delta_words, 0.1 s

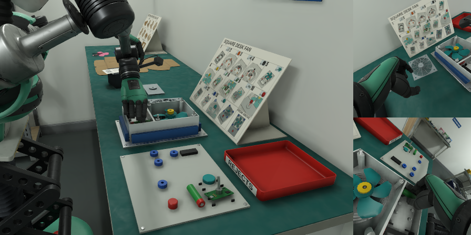R -107 377 791, 1 100 -1, 32 -1 -95, 4, tips 15 34 125, 15 62 127, 6 44 74, -10 40 66, -22 39 59. L -172 264 1101, 6 96 -29, -98 0 -21, 29, tips 15 -16 125, 15 -77 125, 6 -44 74, -10 -40 66, -21 -39 60. Base. Camera 433, 1 42 91, 100 -2 0

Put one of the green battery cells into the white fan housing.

R down 1 near 1 tipaway 1 tipleft 1 open 6t501493499i500499496m500500499r500500500l500500500 L right 1 near 1 tipaway 0 open 1t500500500i500501500m500500500r500500500l501500500 B500500500
